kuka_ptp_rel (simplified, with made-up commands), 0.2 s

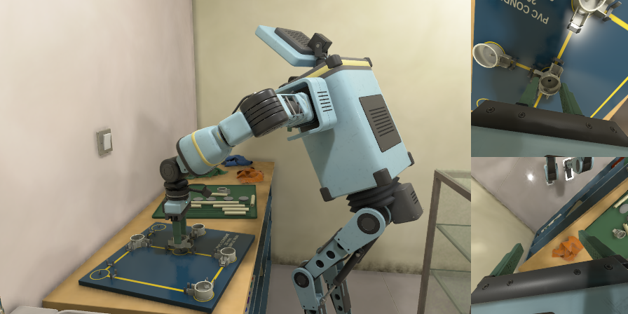R joints 106 45 -60 140 102 -110 96, 318 -181 1006, 0 0 -100, 0 100 0, 110. L joints 96 110 -102 101 -89 58 -158, 228 654 790, -1 1 -100, -53 85 1, 42. Torso joints 405. Base. Camera -497 1261 1249, 62 -75 -23, -77 -64 -2

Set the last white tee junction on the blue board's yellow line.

L: PTP_REL {A1 -0.52, A2 -0.88, A3 -1.21, A4 -0.65, A5 -0.02, A6 -1.74, A7 0.39}
L: GRIP(30.6)
